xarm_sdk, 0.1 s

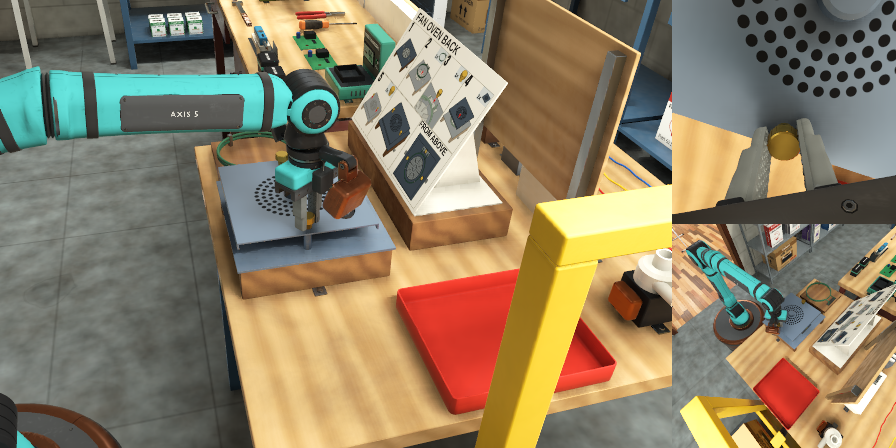R 640 -245 984, 0 0 -100, 99 11 0, 23. Camera 26 -944 1649, 57 58 -59, 73 -68 3
arm.set_servo_cartesian([639.5, -244.7, 983.8, -179.9, -0.2, 96.3])
arm.set_gripper_position(181)

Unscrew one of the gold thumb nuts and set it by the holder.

arm.set_servo_cartesian([640.1, -245.4, 984.4, -179.9, -0.3, 134.3])
arm.set_gripper_position(3)
